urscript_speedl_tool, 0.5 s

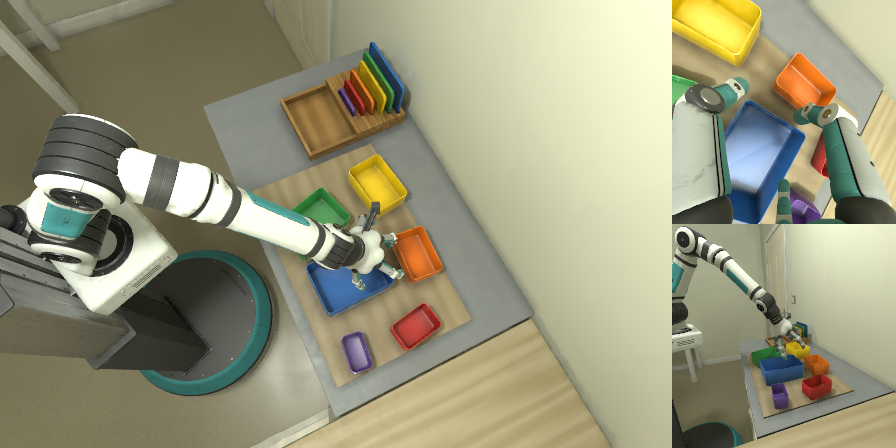R 118 938 280, 45 87 22, 18 15 -97, 146, tips 0 -74 147, 30 -9 147, 44 61 147, -55 75 145, -89 -29 145. Base. Camera 1104, 2 94 35, 100 -2 0

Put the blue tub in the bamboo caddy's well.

speedl(in_tool([-0.032, 0.018, 0.063, 0.00, 0.00, 0.00]), a=5)
rq_move(20)
set_thumb([0.000, 0.000, 0.000])
set_index([0.000, 0.000, 0.000])
set_middle([0.000, 0.000, 0.000])
set_ring([0.000, 0.000, 0.000])
set_little([0.000, 0.000, 0.000])
set_base([0.000, 0.000, 0.000])
